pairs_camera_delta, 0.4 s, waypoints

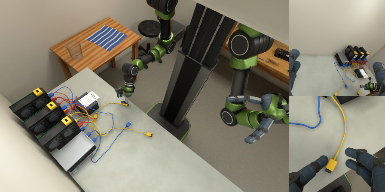R -154 18 1163, -43 50 75, -39 -85 35, 30, tips 0 -24 145, 12 23 147, -12 23 147. L 326 78 590, -93 36 3, -35 -92 17, 126, tips 0 75 145, 12 -74 147, -12 -74 147. Base. Camera 1934, 7 -55 -83

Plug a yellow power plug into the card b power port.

R: position x=+19 y=+19 z=+37 rotation rx=-7.3 ry=+37.1 rz=+12.3 grip=-1 thumb thumb_x=+0 thumb_y=+1 thumb_z=+0 index index_x=+0 index_y=+0 index_z=+0 middle middle_x=+0 middle_y=+0 middle_z=+0 | L: position x=+0 y=+0 z=+0 | base forward=+0 left=+0 turn_left=+0.0
